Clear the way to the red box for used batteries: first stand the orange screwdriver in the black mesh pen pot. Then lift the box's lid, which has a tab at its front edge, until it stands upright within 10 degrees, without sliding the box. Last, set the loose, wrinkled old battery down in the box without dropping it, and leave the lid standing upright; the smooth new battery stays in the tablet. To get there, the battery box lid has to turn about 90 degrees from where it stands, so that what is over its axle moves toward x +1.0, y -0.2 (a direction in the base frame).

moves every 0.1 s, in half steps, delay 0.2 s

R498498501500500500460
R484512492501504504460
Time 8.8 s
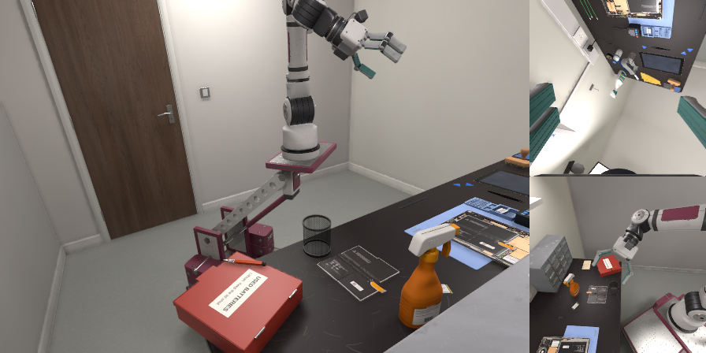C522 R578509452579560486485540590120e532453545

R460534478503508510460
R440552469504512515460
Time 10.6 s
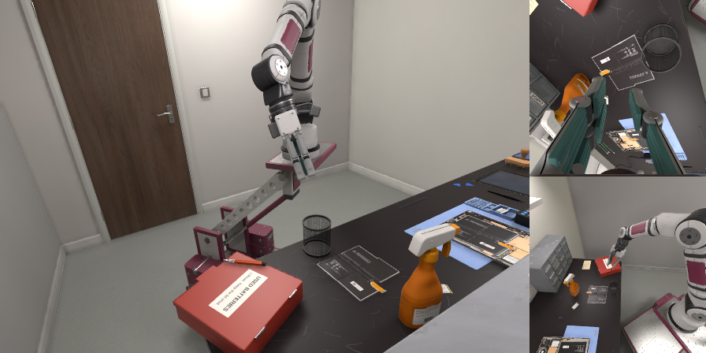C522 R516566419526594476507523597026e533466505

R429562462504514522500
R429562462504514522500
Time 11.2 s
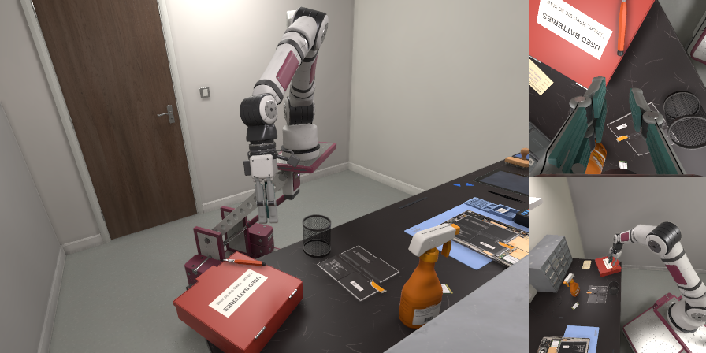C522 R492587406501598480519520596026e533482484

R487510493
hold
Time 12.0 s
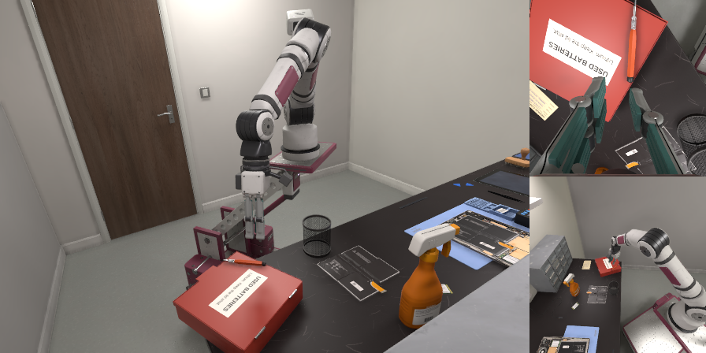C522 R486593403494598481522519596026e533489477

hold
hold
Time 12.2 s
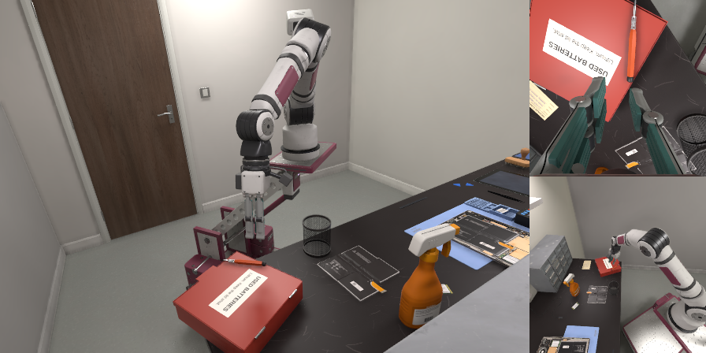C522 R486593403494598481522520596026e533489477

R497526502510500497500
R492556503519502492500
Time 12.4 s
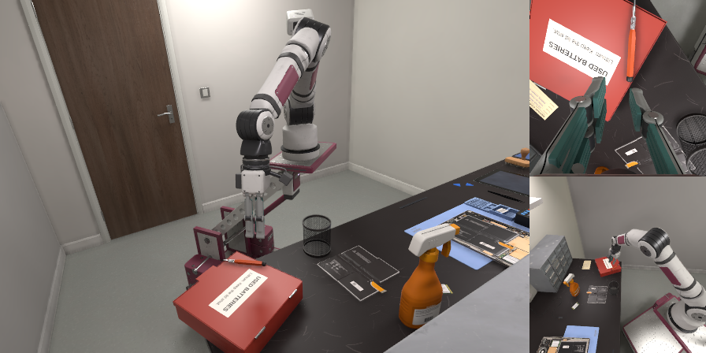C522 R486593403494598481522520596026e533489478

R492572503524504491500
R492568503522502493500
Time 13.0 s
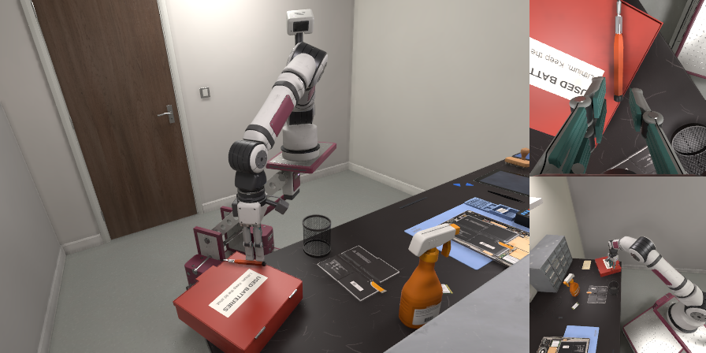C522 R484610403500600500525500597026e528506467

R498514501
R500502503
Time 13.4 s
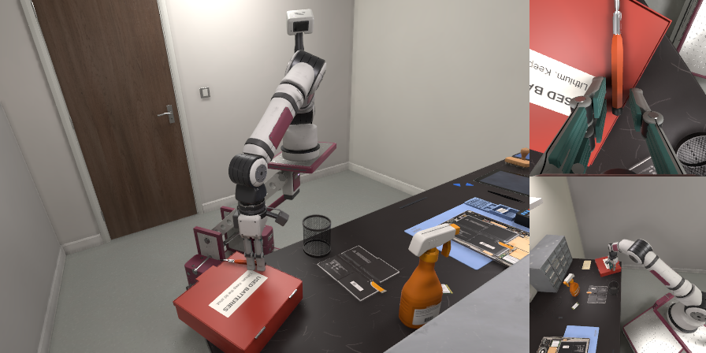C522 R484616404501600501525499597026e527510465

R501500502500500500490
R501500502500500500490
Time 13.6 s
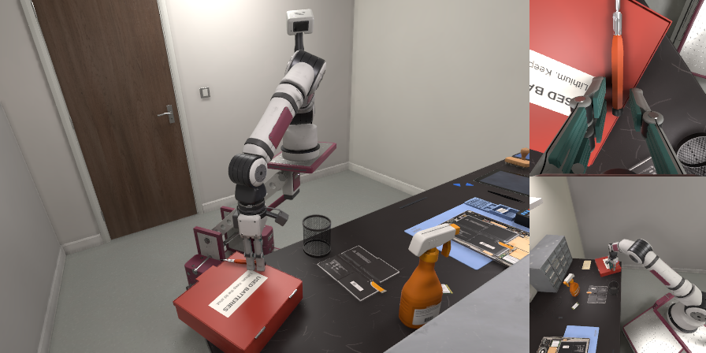C522 R484616404501600500525499597026e527510465

R501500502500500500490
R500498503500500500485
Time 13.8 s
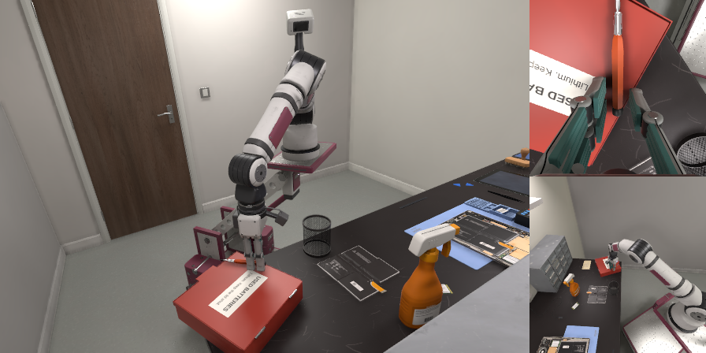C522 R484616403501600500525499597021e527510465

hold
hold
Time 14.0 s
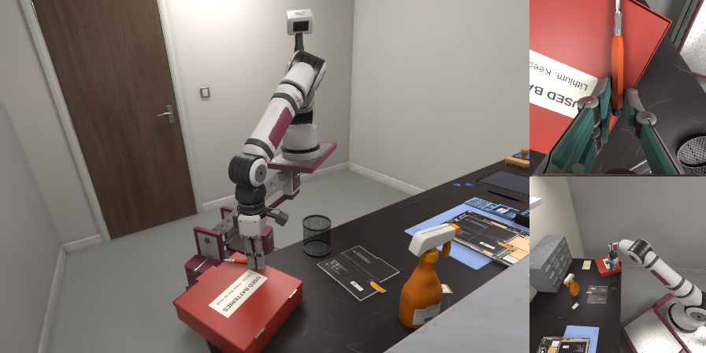C522 R484616403501600500525499597013e527510465

hold
hold
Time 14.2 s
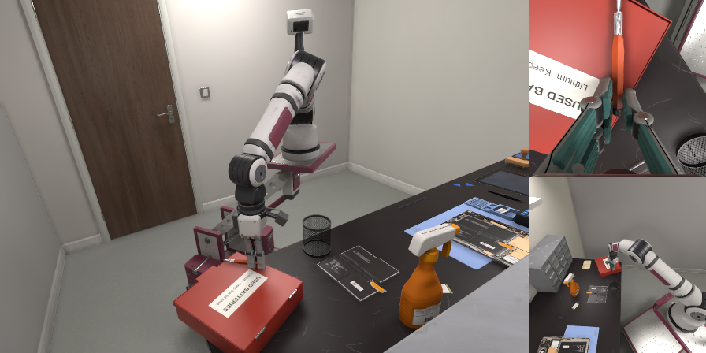C522 R484616403501600500525499597011e527510465

R502478503499500498500
R505442503496502495500
R516418508493506488500
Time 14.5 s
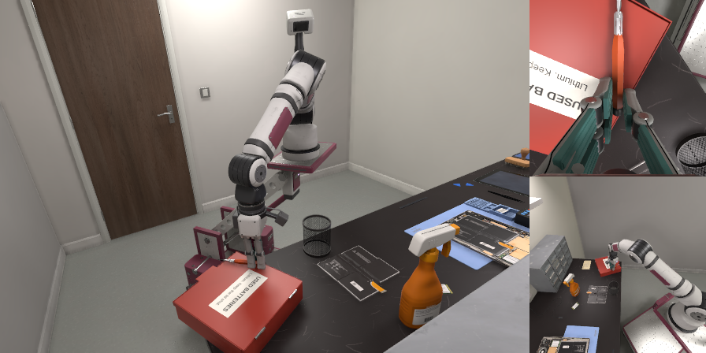C522 R484616403501600500525499597011e527510465

R532420518488510479500
R547434524485512471500
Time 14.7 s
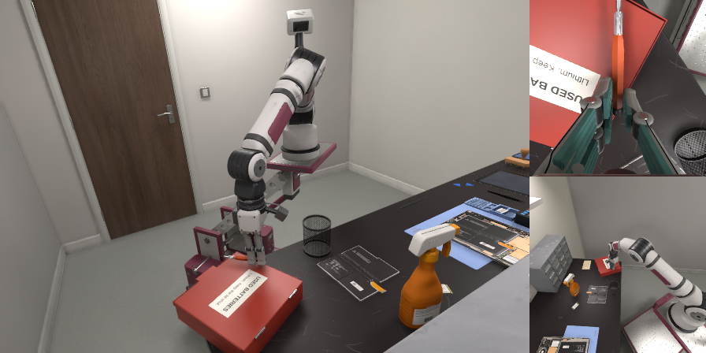C522 R485611404503600499525500597011e527506467

R553448529482514468500
R556458530484514467500
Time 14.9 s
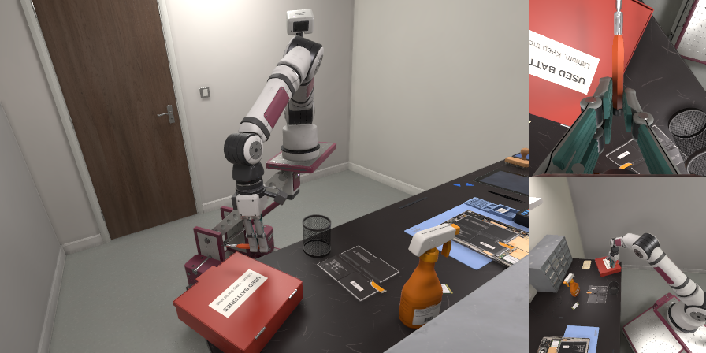C522 R488603405510599495529502596011e526498471

R556462530484514467500
R555464528482514468500
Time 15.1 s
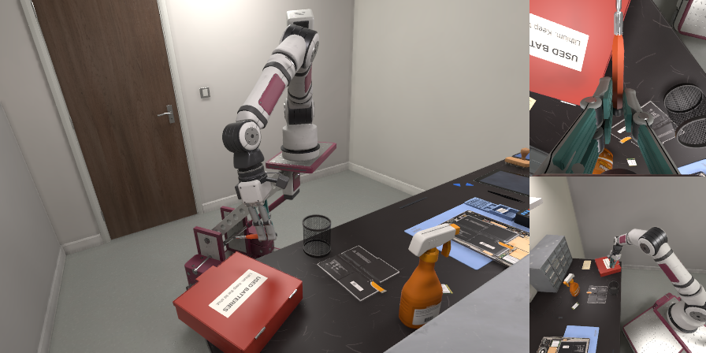C522 R494597408520597487534505594011e524491477

R552464528482514468500
R555462528484514467500
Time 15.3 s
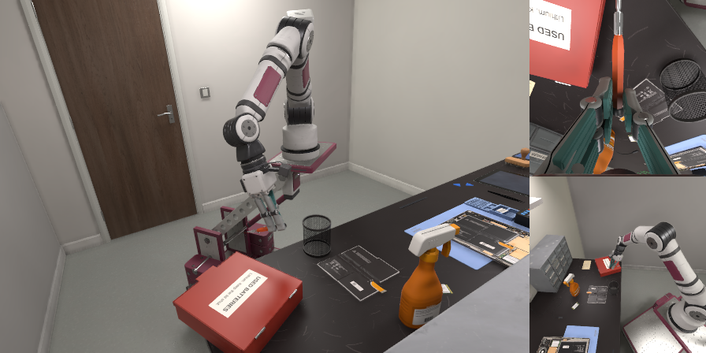C522 R500593411531593480540506592011e522485482

R555462528482514468500
R555464528482512468500
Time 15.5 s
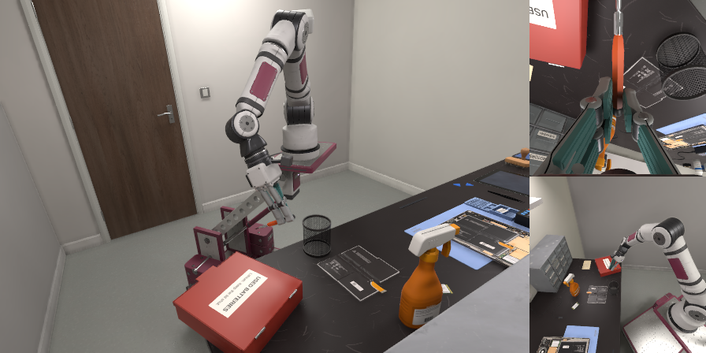C522 R506590414540587472545508589011e519480487

R553464529482512468500
R553462529482514468500
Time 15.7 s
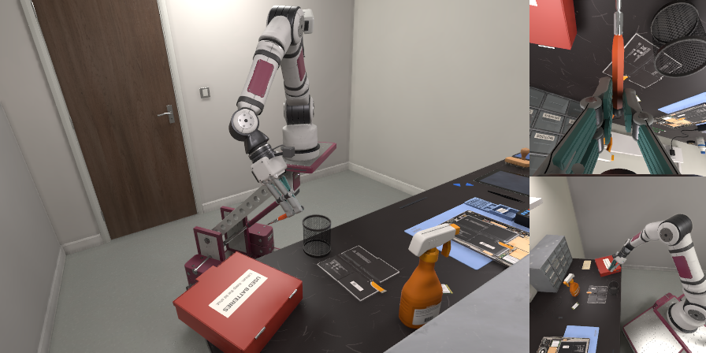C522 R512586416548580464551508586011e517476492

R555462531484514470500
R553466529484512467500
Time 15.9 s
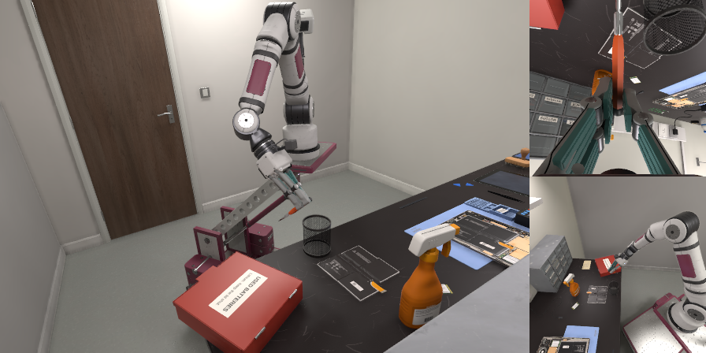C522 R518582419555571456556507583011e515474496

R550474525484512467500
R538490519485512471500
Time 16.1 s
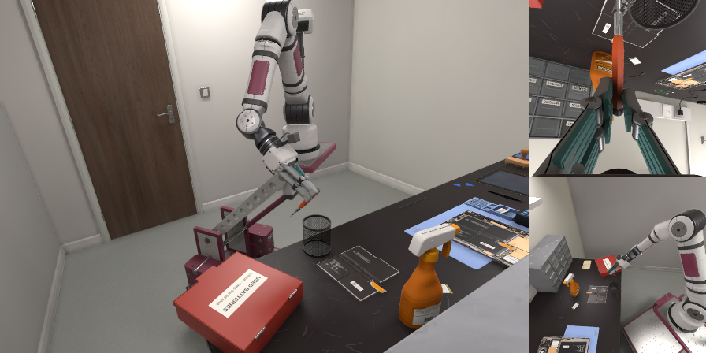C522 R524578422560561449561506579011e514471500

R523508513486510476500
R511514507491508482500
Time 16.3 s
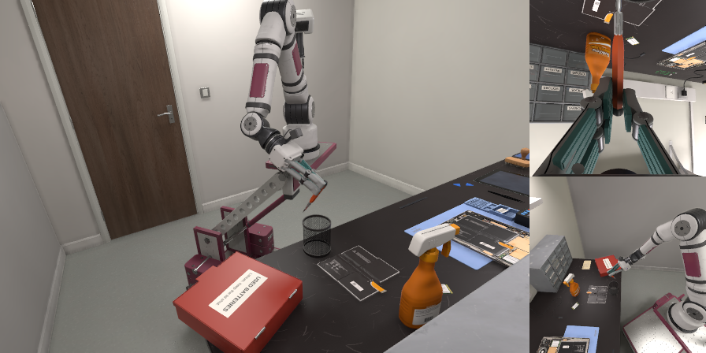C522 R529575425565550442565503576011e513471501

R502508503495504491500
hold
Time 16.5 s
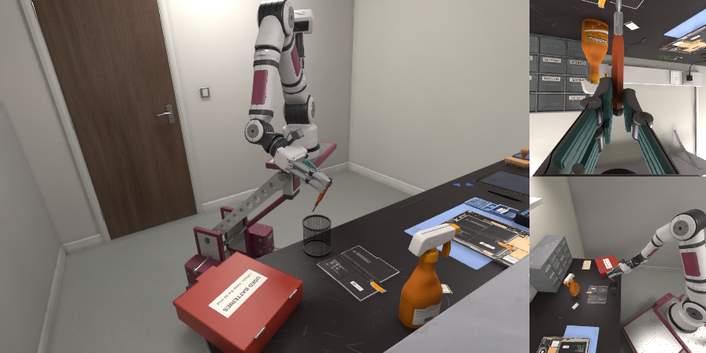C522 R532576426566541437569501573011e511473499

hold
hold
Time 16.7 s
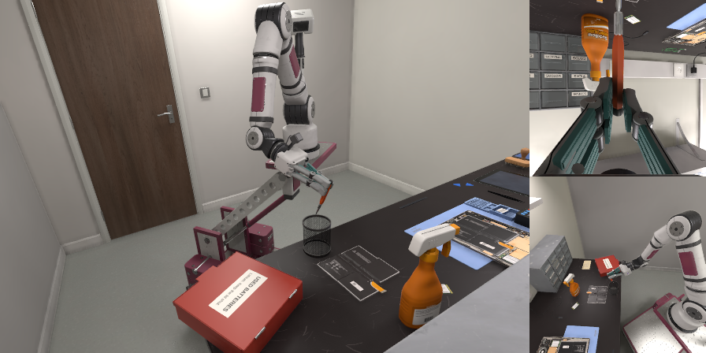C522 R532577426566537435570499571011e509475497

R501526504
R499556506500498500500
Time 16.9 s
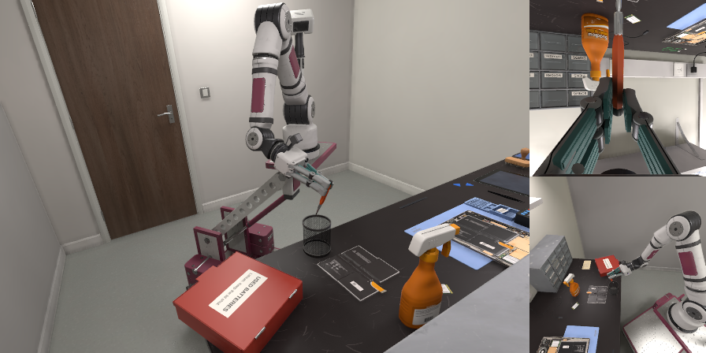C522 R532577426566537435570499571011e509475497

R496570508
R492568509
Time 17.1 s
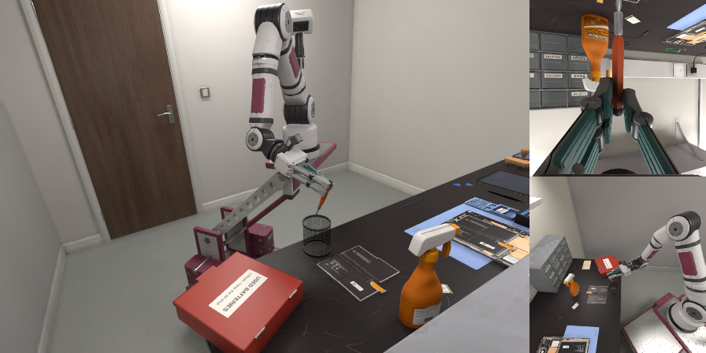C522 R532579427566537435570499571011e508476495

R491566512
R492560509e471550467
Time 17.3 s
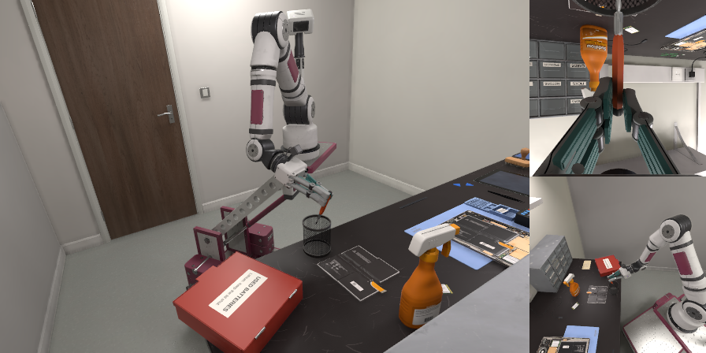C522 R532587427567537436569499572011e505482490

R493546508
R495530507
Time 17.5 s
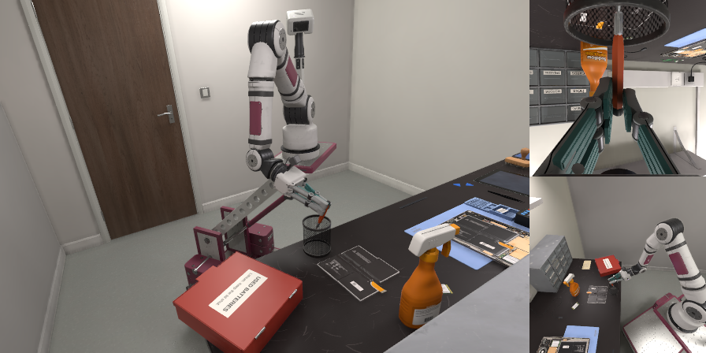C522 R531595428567536436569499572011e503488485

R498522507
R497520505
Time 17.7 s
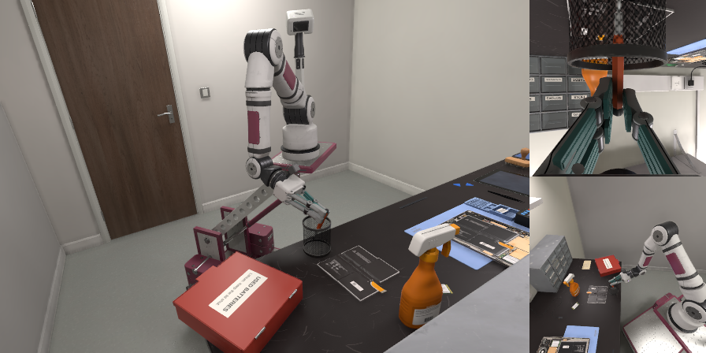C522 R530600428567536435570499572011e500493482

R498512504
hold
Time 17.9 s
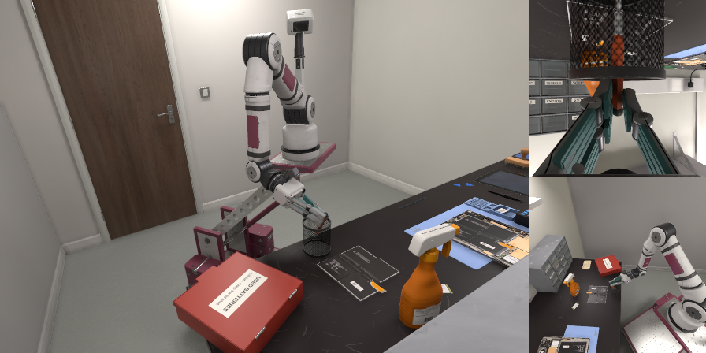C522 R530603429567537435570499572011e499495481

hold
R501496502500500500510
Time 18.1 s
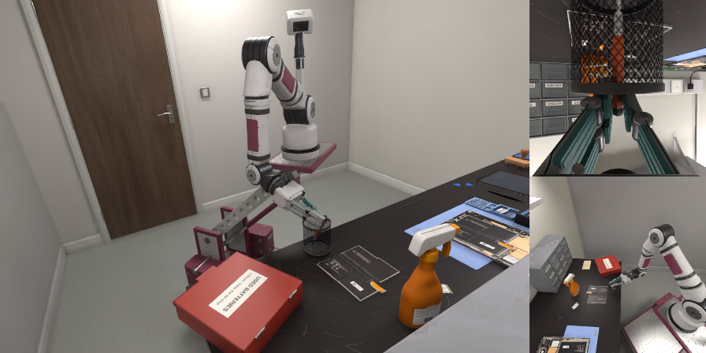C522 R530605429567536435570499572011e498497480

R501496502500500500509
hold
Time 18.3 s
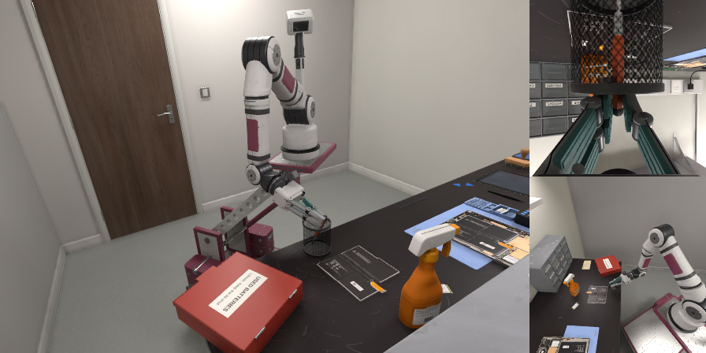C522 R530605429567537435570499572011e498496480

hold
R489486511498500501500
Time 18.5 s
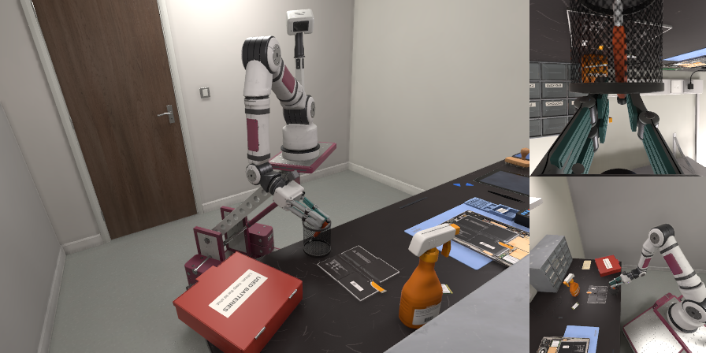C522 R530605429567537435570499572020e498496480

R468464528497498502500
R443456532491494507500
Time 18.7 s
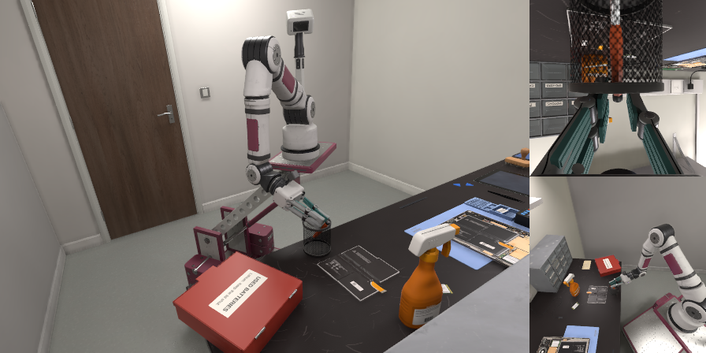C522 R530605429567537435570499572020e498496480

R426464520484490515500
R422482501479486519500
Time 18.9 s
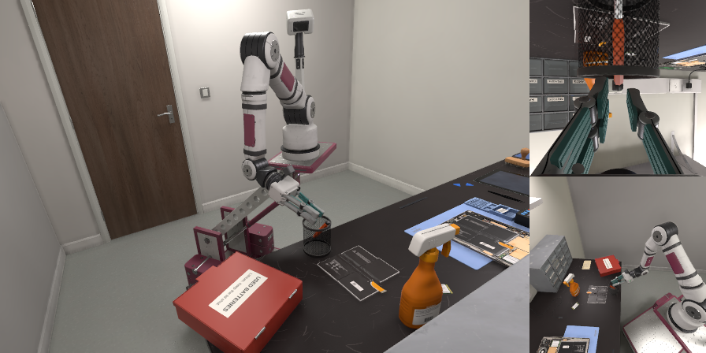C522 R525600433567537435569502572020e497493483

R422496488476484521500
R427504481475484520500
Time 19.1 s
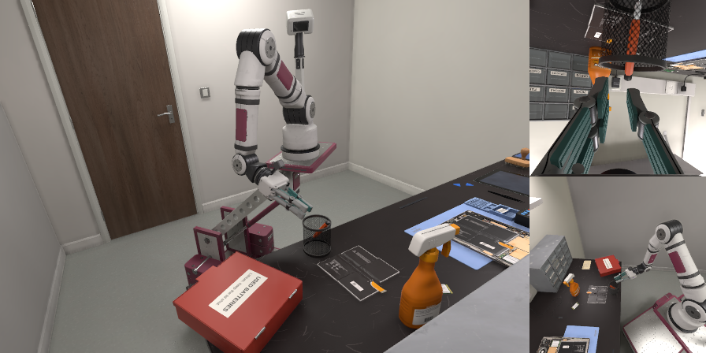C522 R517598434567537436566511575020e495491486

R430506479475486520500
R429506477476486521500
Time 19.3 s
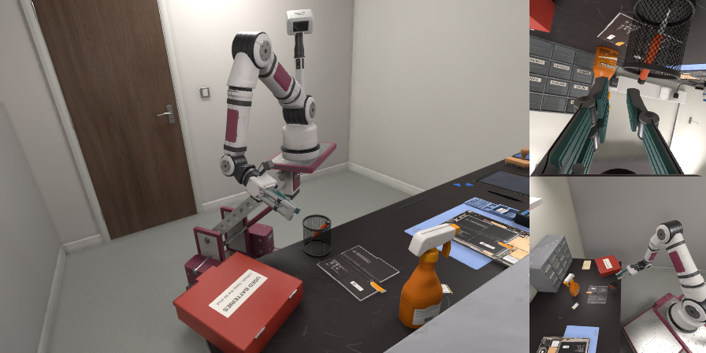C522 R508598432568536436559523577020e492492487

R430506479476486521500
R430506479474486523500
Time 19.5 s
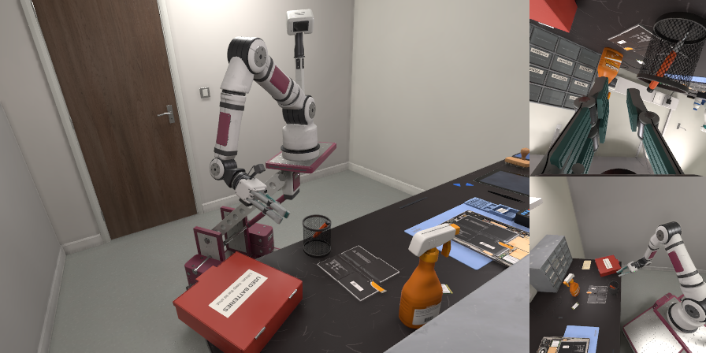C522 R501599430569536437553535577020e488496486

R430506479474486523500
R430506479476486521500
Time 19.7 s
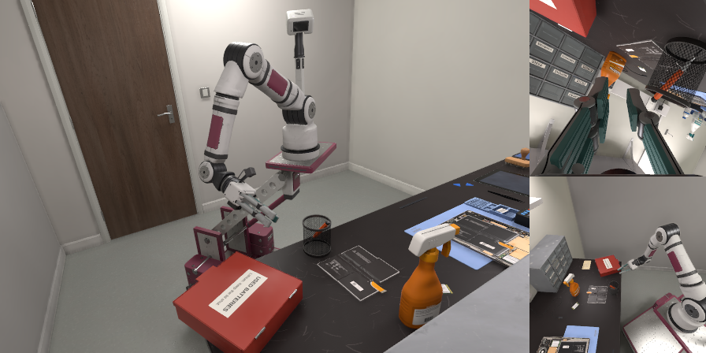C522 R493600427569536438545546576020e485499486

R430506479475486520500
R428506480473486521500
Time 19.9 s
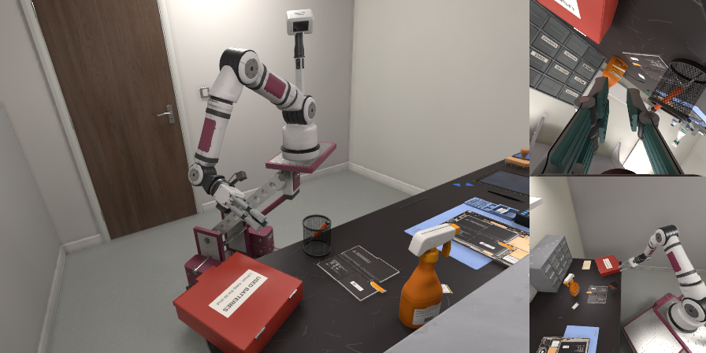C522 R485601425570536438537557574020e482503485

R430506479474486523500
R430506479474486523500
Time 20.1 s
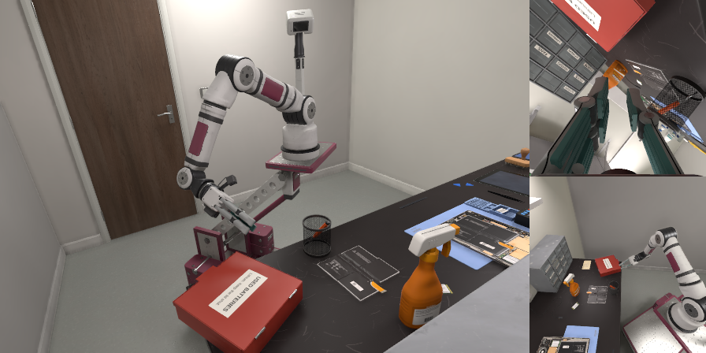C522 R477602423571535439528566570020e478507485

R430506479476486521500
R430506479476486521500
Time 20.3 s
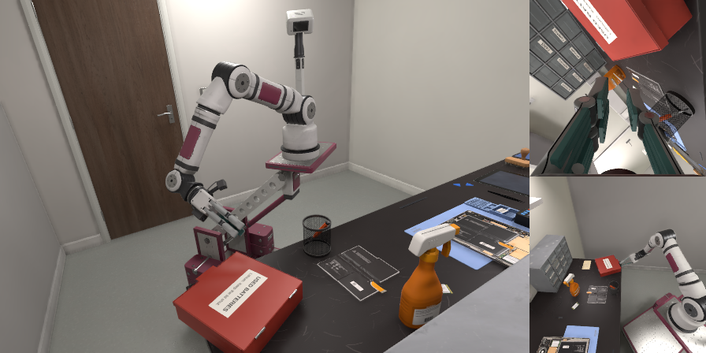C522 R469603420571536439518574564020e474512485

R433506479475486520500
R430506479473486521500
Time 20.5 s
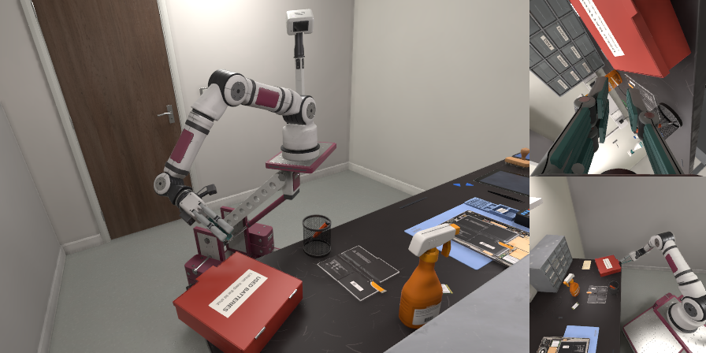C522 R461604418572536440508581558020e471517486

R430506479474486523500
R437508478474488523500
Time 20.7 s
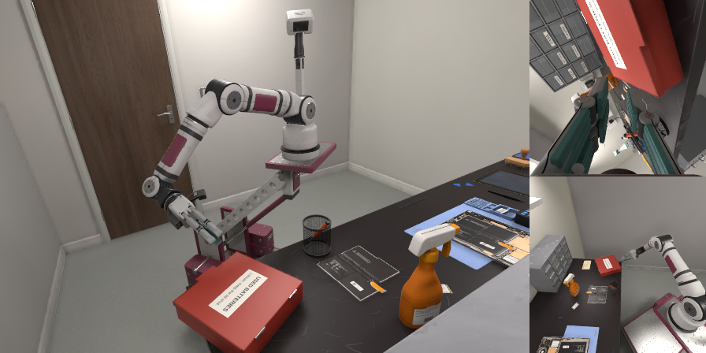C522 R454605416572536441498586550020e467524486

R447514475473488521500
R473522475476488519500
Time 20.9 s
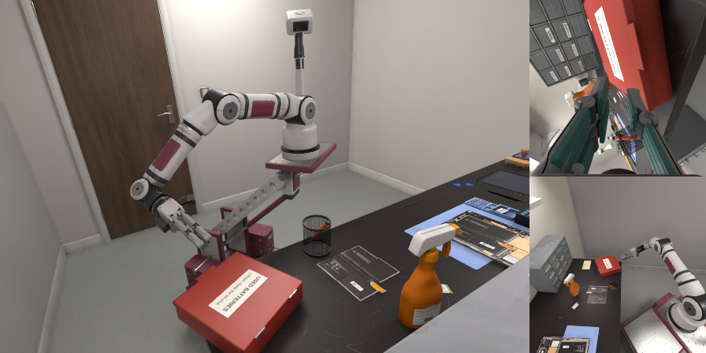C522 R446606413572537442488590542020e463531487

R500532474480490516500
R515526480486494511500
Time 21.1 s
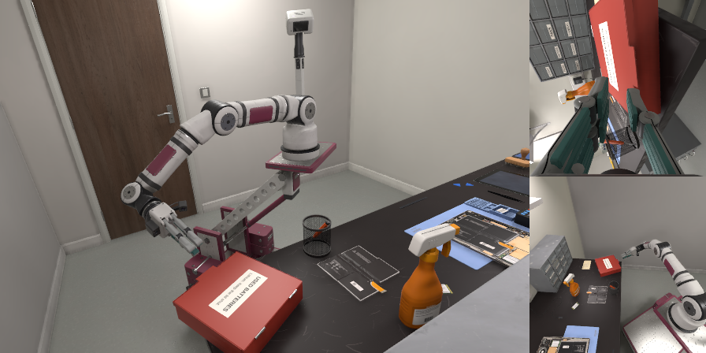C522 R441608410573537442479592532020e461540488

R511512491
R502498499498500501500
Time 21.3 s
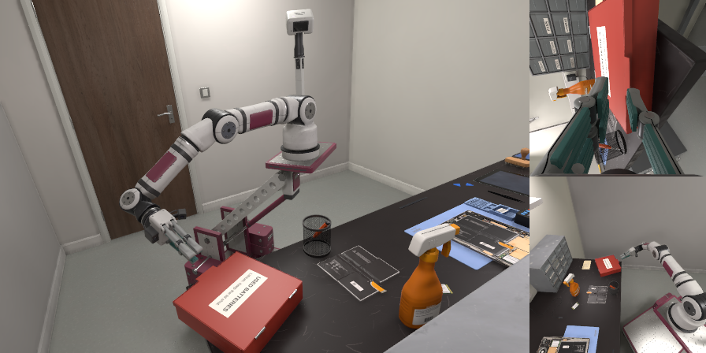C522 R441612408573537442473593525020e460547488

R501496502
hold
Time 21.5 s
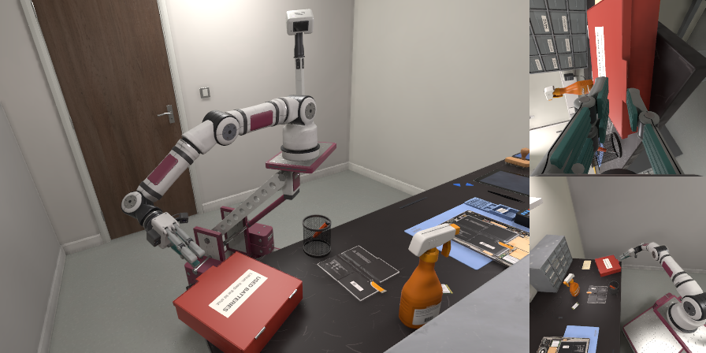C522 R442613407573537442472593524020e461548487

R509504493498500501510
R523516477
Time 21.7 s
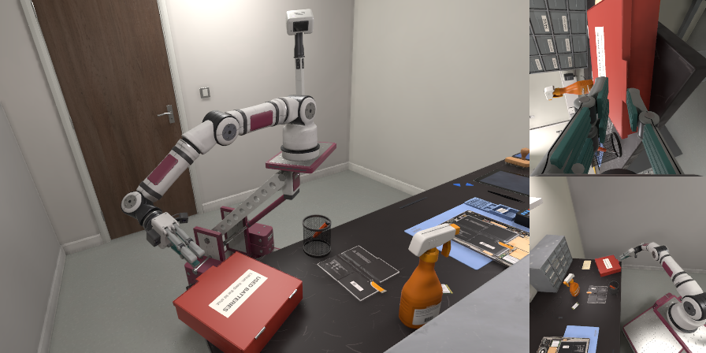C522 R442613407573537442472593524020e460548487

R533522471
R531516475
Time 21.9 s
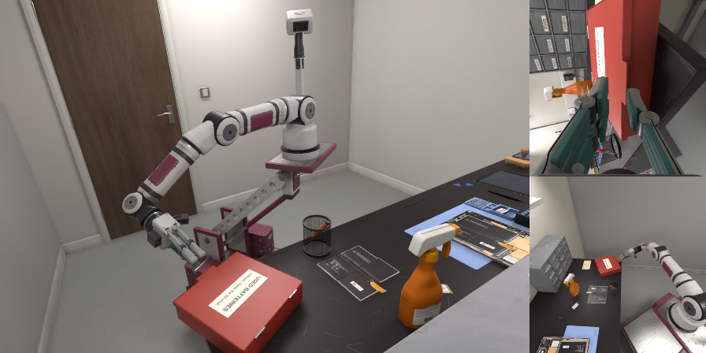C522 R443614406572537442471593523023e461549487

R520498487
R509478493501500502500
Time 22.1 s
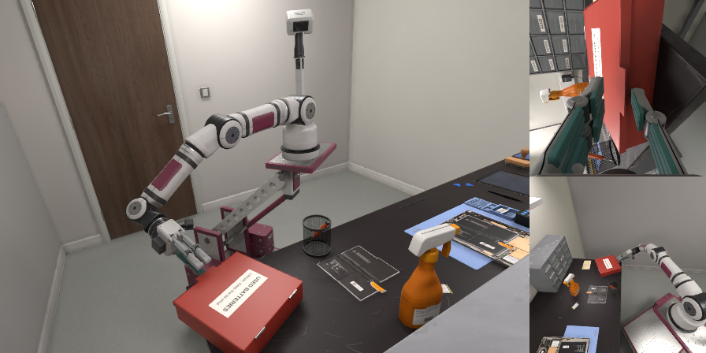C522 R447617402573537442471593523030e462551485

R503458498502500503500
R506444498505500506500
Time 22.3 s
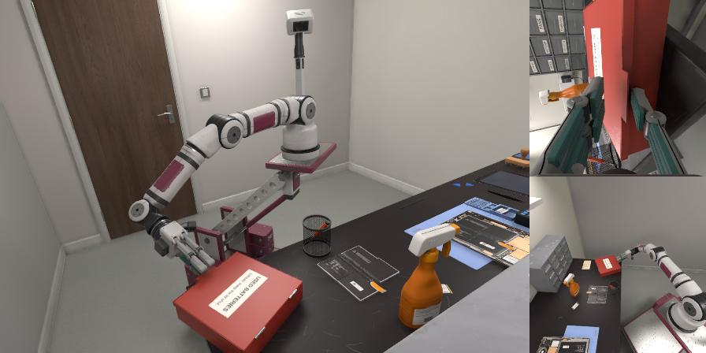C522 R449616401572537442471593523030e464550484

R509428495506500508500
R514418492507500509500
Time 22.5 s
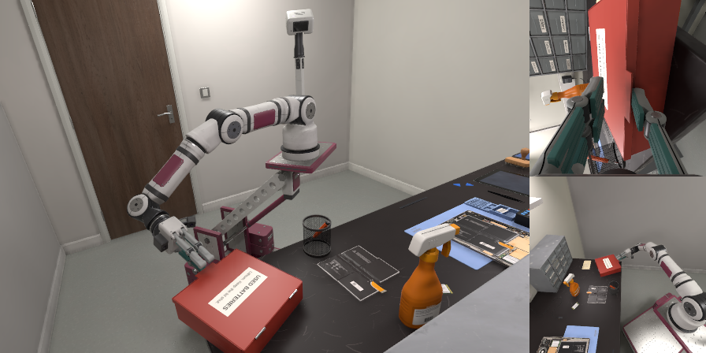C522 R449612400572539442470592525030e464546484

R519414485509500511500
R525410480510500510500e546424487
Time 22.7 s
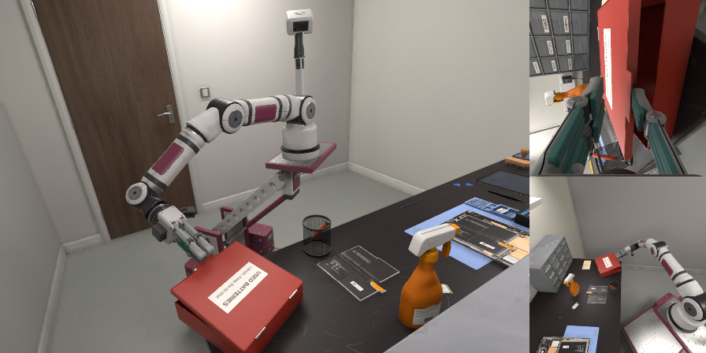C522 R450604400571543443467590527030e466538483

R533414477512502509500
R539416472512504509500
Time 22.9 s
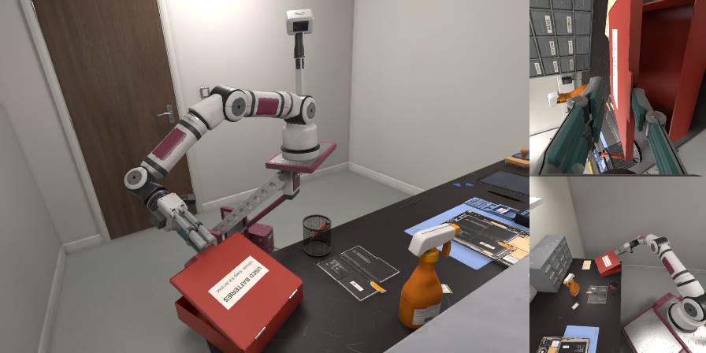C522 R452595398569548445463588530030e470528482

R542420467513504507500
R546426464513506507500
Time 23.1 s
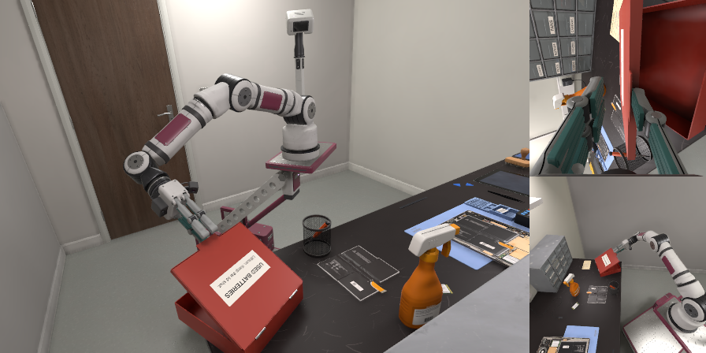C522 R456586395566552447461585535030e475521480

R552430459512508509500
R558436457512508509500
